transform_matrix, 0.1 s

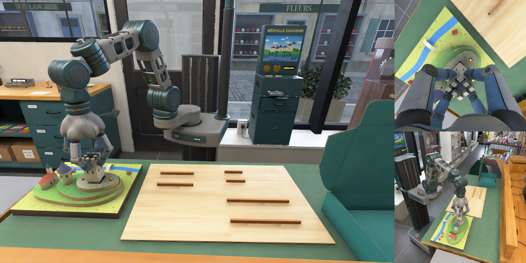R 595 -110 140, 0 0 -100, 96 28 0, 33, tips 0 -26 155, 26 0 156, 0 26 156, -26 0 156. Base. Camera 976 355 476, -86 -28 -42, -32 95 1
matrix: -0.278 0.960 -0.001 0.595 0.960 0.278 -0.002 -0.110 -0.002 -0.002 -1.000 0.140; gripper: 0.033; thumb: 0.000 -0.026 0.155; index: 0.026 0.000 0.156; middle: 0.000 0.026 0.156; ring: -0.026 0.000 0.156
base: 0.000 0.000 0.000

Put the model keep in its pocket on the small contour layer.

matrix: -0.278 0.961 -0.001 0.595 0.961 0.278 -0.003 -0.110 -0.002 -0.002 -1.000 0.137; gripper: 0.019; thumb: 0.000 -0.006 0.145; index: -0.007 0.000 0.136; middle: 0.000 -0.007 0.136; ring: 0.008 0.000 0.135
